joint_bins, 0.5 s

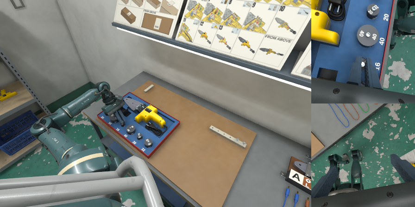R joints -16 135 40 96 -45 99 -147, 381 -292 1159, 0 0 -100, 0 -100 0, 110. L joints 106 121 -101 97 -70 94 -89, 220 549 879, 17 -43 -88, -93 -38 0, 9. Torso joints 312. Base. Camera 152 -43 1561, 30 64 -71, 89 -46 -4

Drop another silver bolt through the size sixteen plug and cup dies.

128 128 128 127 128 129 128 255 124 128 125 128 129 122 125 1 127 128 128 128
